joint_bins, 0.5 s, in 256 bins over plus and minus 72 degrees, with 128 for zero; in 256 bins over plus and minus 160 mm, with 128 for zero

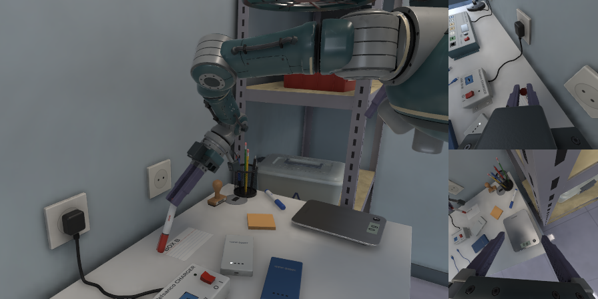R joints 75 36 -61 119 -98 89 59, 326 -37 293, 18 38 -90, 37 -88 -30, 80. L joints 83 65 -122 90 -117 92 -25, 221 493 126, -36 62 -70, 87 50 0, 15. Torso joints 594. Camera -449 452 434, 96 -10 -28, -10 -99 2

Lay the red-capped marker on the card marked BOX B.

128 128 128 128 129 128 128 255 121 109 129 117 135 127 136 0 126
